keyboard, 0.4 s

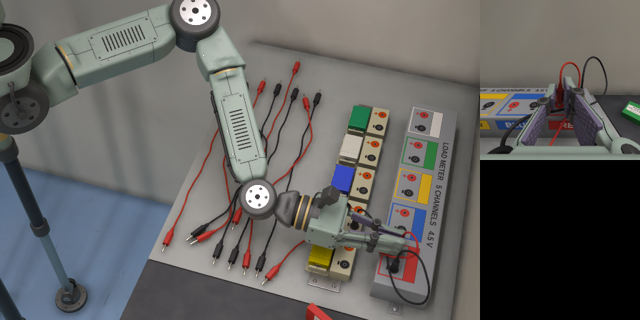R 260 994 647, 95 7 -30, -30 0 -95, 12. Base. Camera 1084, -1 77 64, 100 1 0

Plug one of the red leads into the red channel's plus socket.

> f21 x6
